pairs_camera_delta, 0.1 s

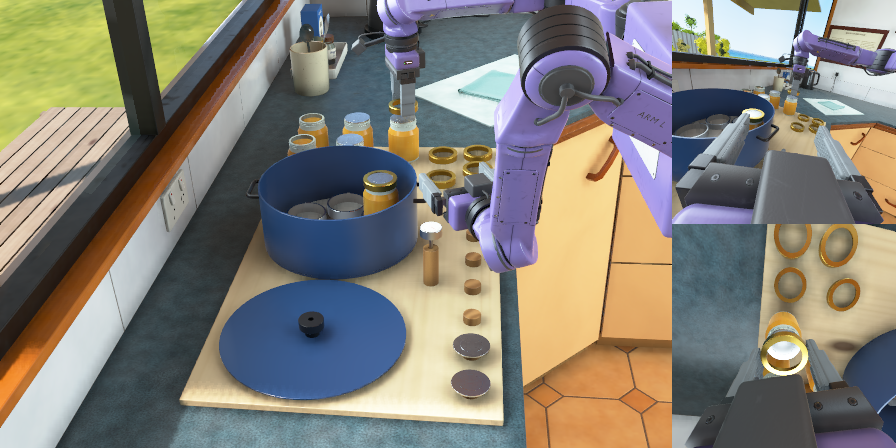R 143 -255 1726, 7 86 51, 19 49 -85, 61. L 194 -75 1329, -25 -48 84, 97 -18 18, 94. Base. Camera 817, -6 -86 -51

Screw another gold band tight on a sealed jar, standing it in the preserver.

R: position x=-1 y=+2 z=+2 rotation rx=+0.3 ry=+0.1 rz=+0.2 grip=-11 | L: position x=+0 y=+0 z=-1 rotation rx=+0.1 ry=+0.0 rz=+0.0 | base forward=+0 left=+0 turn_left=+0.0
